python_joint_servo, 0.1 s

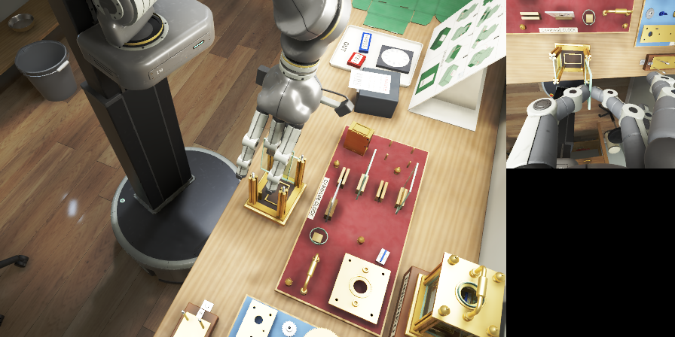R joints -18 16 -20 112 -20 65 59, 525 -33 284, -4 -13 -99, 23 -96 12, 0, tips 0 -12 175, 30 95 176, 0 8 177, -30 95 176. Torso joints 872. Base. Camera 799 -410 885, -38 41 -83, 75 66 -1
arm.servo_j([-0.318, 0.273, -0.355, 1.955, -0.352, 1.131, 1.029])
arm.gripper.move(0.000)
arm.move_thumb(0.000, -0.012, 0.175)
arm.move_index(0.030, 0.095, 0.176)
arm.move_middle(0.000, 0.008, 0.177)
arm.move_ring(-0.030, 0.095, 0.176)
torso.move(0.872)
base.move(0.000, 0.000, 0.000)

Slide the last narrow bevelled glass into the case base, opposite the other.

arm.servo_j([-0.308, 0.271, -0.363, 1.983, -0.349, 1.105, 1.034])
arm.move_thumb(0.000, 0.004, 0.167)
arm.move_middle(0.000, -0.018, 0.163)
arm.move_ring(-0.030, 0.094, 0.176)
